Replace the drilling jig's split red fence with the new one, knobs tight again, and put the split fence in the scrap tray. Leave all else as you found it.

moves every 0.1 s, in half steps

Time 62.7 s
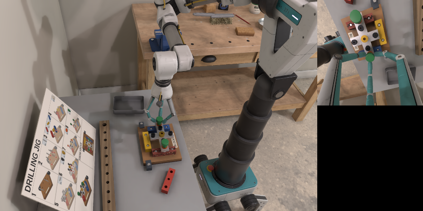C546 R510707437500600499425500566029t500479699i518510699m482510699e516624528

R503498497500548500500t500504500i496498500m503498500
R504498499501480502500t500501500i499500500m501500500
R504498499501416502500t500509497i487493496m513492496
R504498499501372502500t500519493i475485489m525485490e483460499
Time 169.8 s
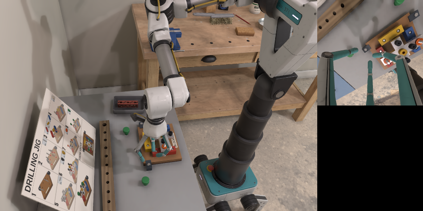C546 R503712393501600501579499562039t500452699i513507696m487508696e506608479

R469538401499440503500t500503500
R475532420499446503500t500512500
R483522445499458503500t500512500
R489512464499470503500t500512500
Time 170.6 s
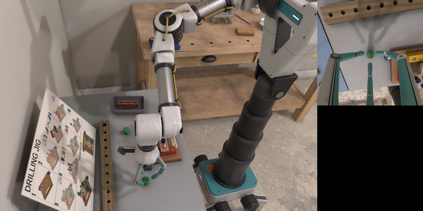C546 R497720375500600500547500588036t500473699i520511699m480512699e513613459

Rt500501501
R502500499t500501501
R502510499
R500524500i500501500e507510489
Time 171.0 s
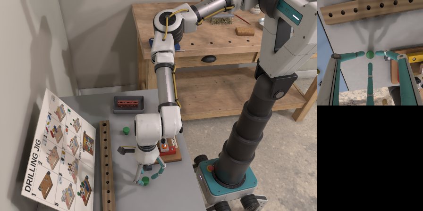C546 R497720375500600500548500588039t500474700i523513699m478513699e513614460

R502530499
R502528499t500503500i497499500m501499500
R504518499t500506500i496498500m503497500
Ri496497500
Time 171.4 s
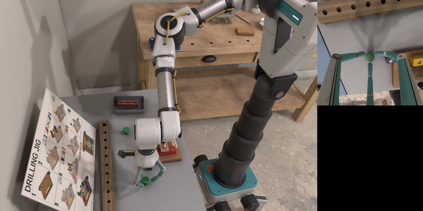C546 R497725375500600500547500588035t500477700i520512699m479512699e515616458

Rt500505500i496497500m503498500
Rt500504500i496498500m504498500
R502498499i496498500
Rt500501500i500500499m504498501
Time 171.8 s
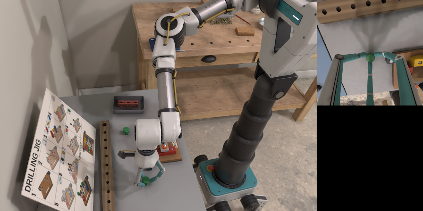C546 R497726375500600500548500588027t500481700i517510700m482510699e515616458

Rt500505498i494496498m505497498
R502496499t500510497i488493496m511494496
R503486503500498500500t500510497m510494496
R508470512500496500500
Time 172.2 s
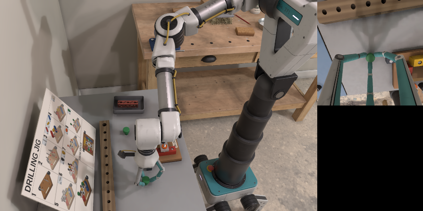C546 R497725375500600500547500588024t500483699i516510699m483510699e515616458

R521448533500488500500
R536430556500478500500
R548416580500466500500
R554412594500458500500i489492496m511494496e458430603
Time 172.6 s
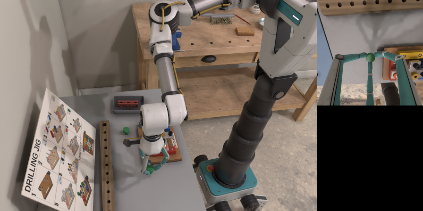C546 R502714384500600500536501593024t500483699i516510699m483510699e508608470

R558418601502454499500t500510496i487491495m513493495
R560430599502454499500t500511497i486491495m514492495
R554452586502460499500t500512496i484491494m514492494
R544476568502468499500
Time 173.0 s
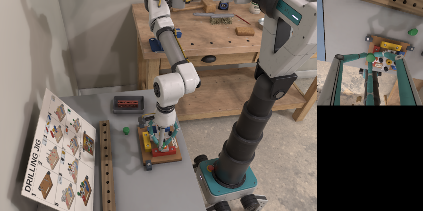C546 R512702402499600499510501600024t500483699i516510699m484510699e503597488

R528500544501480497500t500510497i487492495m512493495
R515514521t500507498i489493496m510494497
R506514505502496499500
hold
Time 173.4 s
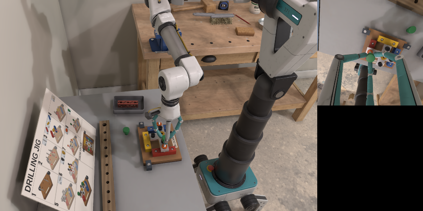C546 R515703408500600499501501600024t500483699i516510699m483510699e503597493

R503500497502500499500
hold
hold
hold
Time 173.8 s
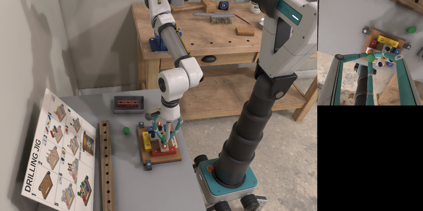C546 R515703407500600500501500600024t500483699i516510699m483510699e503598492

R501502497
R501506497
R501510497
R501510497
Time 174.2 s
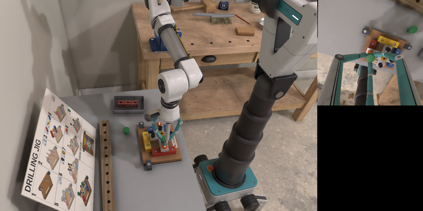C546 R515704407500600500501500600024t500483699i516510699m483510699e503598492

R501510497
R502508499
R502508499
R502508499
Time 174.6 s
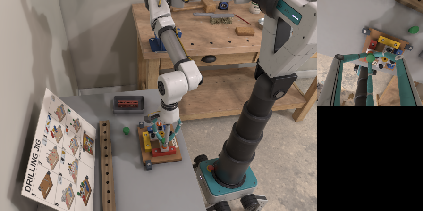C546 R515706407500600500501500600024t500483699i516510699m483510699e503599491

R502506499
hold
hold
R502500499501550502500t500509498i487492496m513493496
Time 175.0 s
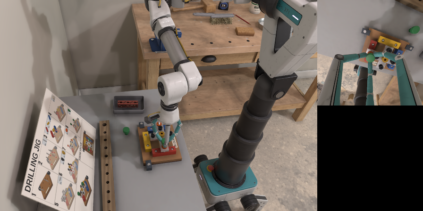C546 R515707407500600500502500600024t500483699i516509699m483510699e503600491

R502500499500600500500t500513496i483490494m517490494
R503500501500634500500i482490493m517490493e505530515
R503500501500642500500t500515495i479489492m519488492
R504500501501644502500t500517494i477488491m520487491
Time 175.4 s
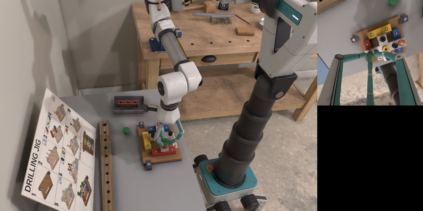C546 R515707407500600500573500569023t500483699i516509699m484509699e504605493

R504500501500646500500t500519493i476488490m523486490
R504500501500646500500
R504498501500646500500i475487490
R504498499500644500500t500520493i474487489m524486489e510536512
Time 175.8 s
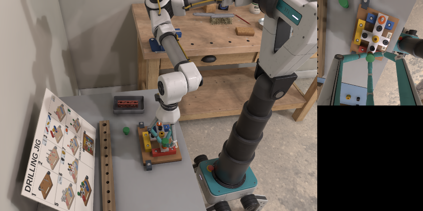C546 R515707408500600500599500485023t500483699i516509699m484509698e506612496

R504500499500644500500t500521493i473486489m526485489
R504498499500644500500
R504498499500646500500t500514496i481491493m517489493
R503500497500646500500t500516495i479489492m520488492
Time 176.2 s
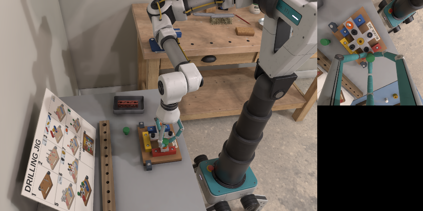C546 R515707408500600500551500414023t500483699i516509699m484509698e508619498

R503500497500646500500t500515496i480490493m518488493e517542507
R501498497500644500500
R501498497500644500500t500517494i477489491m521487491
R501500497500646500500t500515495i480491493m518489493
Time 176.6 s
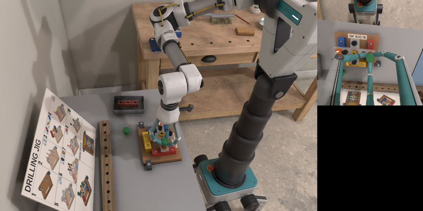C546 R515707408500600500465500407023t500483699i516509699m484509698e512627499

R501500497500646500500t500516495i478490492m519488492e525548505
R501500497500646500500t500518494i476488491m522486491
R501500497500646500500t500519493i475488490m523486490
R502500499501646502500
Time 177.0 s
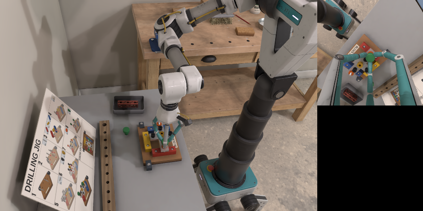C546 R515707408501600499405500470023t500483699i516509699m484509698e516637499

R502500499501644502500e533550498
R502500499501644502500
R500500500500636500500t500514496i480490493m518488493
R500500500500594500500t500505499i493497498m506496498
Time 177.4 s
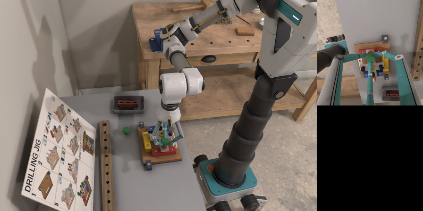C546 R515707407500600499415500552023t500483699i516509699m484509698e523646498

R500498500500536500500t500499500i501500500m499500500
R502498499501462502500i501501500m499501500e485478505
R502498499501404502500t500499500i501501500m499501500
R502498499500370500500t500499500i502501500m498502500
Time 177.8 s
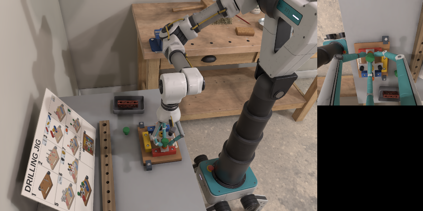C546 R515707407499600500404500529028t500480699i518510699m482510699e522645498

R502498499500358500500t500497499i503502500m497502500
R502498499500356500500m498501500e463444507
R504498499500354500500i501501500m500501500
R504496499500354500500t500498500i501500500
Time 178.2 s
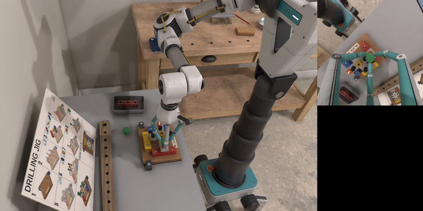C546 R515707408500600500418500443034t500477698i520512699m480512699e516635499

R504496499500354500500t500498501i501500500m499500500
R502498499500356500500i501501500e474446498
R501498497502356499500m499500501
R501498497502356499500
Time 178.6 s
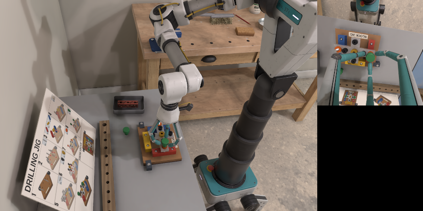C546 R515707408500600500482500402036t500475699i521512699m479512699e511626499

R503498497500354500500
R502496499500354500500
R502496499500354500500
R502496499500356500500e483454493
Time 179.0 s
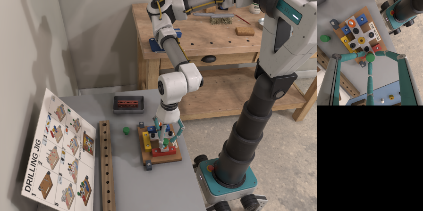C546 R515707408500600500574500432036t500475699i521512699m479512700e508619497

R504498499500356500500
R503498497500354500500
R504498499500354500500
R502498499500354500500
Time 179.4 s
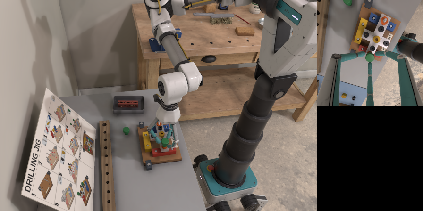C546 R515707408500600500599500516036t500475699i521512699m479512700e506611495

R502498499500356500500e490456488
R502496499500356500500
R501496497500358500500t500502500i498499500m503498500
R502498499500368500500t500504500i496498500m505497500
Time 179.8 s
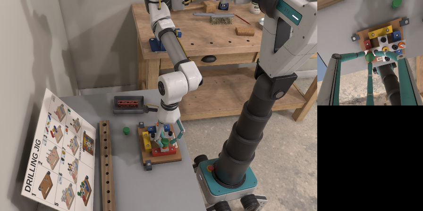C546 R515707408500600500550500586034t500477699i521512699m480511700e504604493

R502498499500386500500t500504500
R502498499500416500500t500504500i496498500m504498500
R503498497500452500500t500504500i496498500m501500500
R502498499500520500500t500507498i492495497m511495496
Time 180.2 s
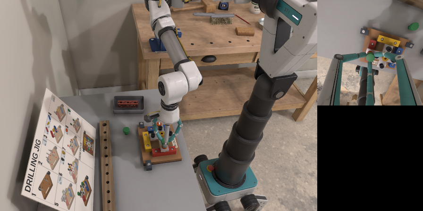C546 R515707407500600500507500600026t500481700i517511700m483509700e503600492

R502498499500586500500t500513495i483489493m520490492
R502498499500628500500t500515494i480487491m523488490e504528513
R502498499501642502500t500514495i480490492m520488492
R502498499501644502500t500516494i478489491m521487491
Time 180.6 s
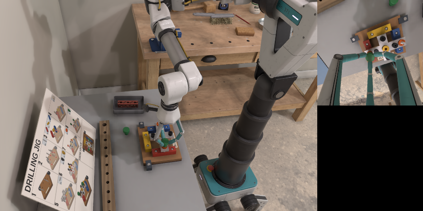C546 R515707407500600500573500569023t500482698i516509699m485508699e504604493

R502498499500644500500t500518493i475487489m525485489
R502498499500644500500t500520493i472486488m527484488
R502498499500646500500t500521493m528483487e510536512
R502498499500646500500i471485487m529483486
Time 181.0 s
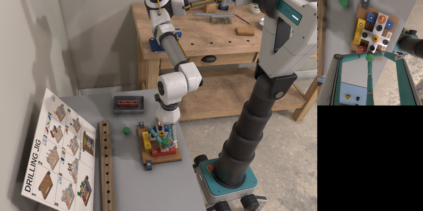C546 R515707407500600500599500486023t500482698i516509698m485508699e506612496

R503498501500646500500t500522492i471484487m530483486
R503498501500646500500i470484486
R504498499502644499500t500522492i469483486m531482485
R504498499502644499500t500523491i468482484m533481484e515540508
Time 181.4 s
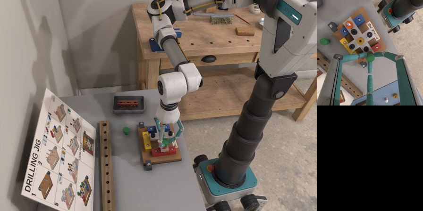C546 R515707408501600500551500414022t500483698i516509698m485508699e508619498

R504498499500644500500
R504496499501646502500
R504496499500646500500
R504498499500646500500e520544504
